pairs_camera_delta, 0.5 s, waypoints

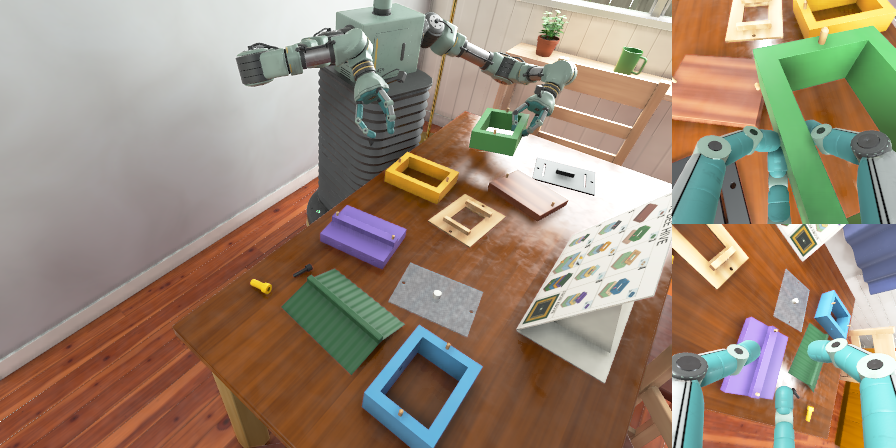R 129 -255 1064, 32 94 -6, -59 15 -80, 49, tips 0 -33 146, 28 17 146, -28 17 146. L 644 -319 1380, -55 83 7, -83 -55 10, 16, tips 0 25 146, 9 -7 142, -5 -10 141. Base. Camera 807, 3 -74 -68

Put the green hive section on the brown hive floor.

R: position x=+0 y=+0 z=+0 grip=+1 thumb thumb_x=+0 thumb_y=-1 thumb_z=+0 index index_x=+0 index_y=+0 index_z=+1 middle middle_x=+0 middle_y=+0 middle_z=+1 | L: position x=+1 y=-21 z=-19 rotation rx=+0.3 ry=+0.0 rz=+0.6 grip=-14 thumb thumb_x=+0 thumb_y=-22 thumb_z=-10 index index_x=-8 index_y=+16 index_z=-9 middle middle_x=-3 middle_y=+12 middle_z=-1 | base forward=+0 left=-1 turn_left=+0.0
